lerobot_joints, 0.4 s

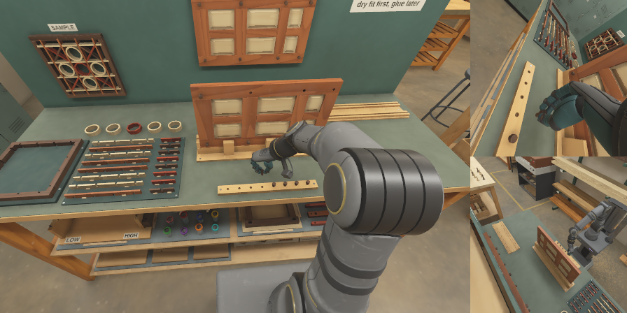R joints 6 9 -2 120 44 40 -102, 450 24 933, 8 -15 -99, 50 86 -9, 6, tips 13 29 104, 20 47 105, 5 48 105. Torso joints 523. Base. Head -5 48. Camera 18 152 1494, 67 -6 -74, -9 -100 0
{"j1.pos": 6.2, "j2.pos": 8.9, "j3.pos": -1.7, "j4.pos": 119.9, "j5.pos": 44.1, "j6.pos": 40.3, "j7.pos": -102.2, "grip.pos": 7, "thumb_x.pos": 12.8, "thumb_y.pos": 29.4, "thumb_z.pos": 103.8, "index_x.pos": 19.9, "index_y.pos": 47.1, "index_z.pos": 105.4, "middle_x.pos": 5.4, "middle_y.pos": 48.4, "middle_z.pos": 104.7, "t1.pos": 523.0, "forward.pos": 0.0, "left.pos": 0.0, "turn_left.pos": 0.0, "pan.pos": -5.0, "tilt.pos": 48.1}

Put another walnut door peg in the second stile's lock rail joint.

{"j1.pos": -5.4, "j2.pos": -1.6, "j3.pos": 1.2, "j4.pos": 119.7, "j5.pos": 4.0, "j6.pos": 17.9, "j7.pos": -71.6, "grip.pos": 0, "thumb_x.pos": 13.8, "thumb_y.pos": 37.4, "thumb_z.pos": 100.8, "index_x.pos": 18.9, "index_y.pos": 42.1, "index_z.pos": 103.4, "middle_x.pos": 5.2, "middle_y.pos": 44.6, "middle_z.pos": 103.0, "t1.pos": 523.0, "forward.pos": -0.1, "left.pos": 0.2, "turn_left.pos": 0.0, "pan.pos": -5.1, "tilt.pos": 48.1}
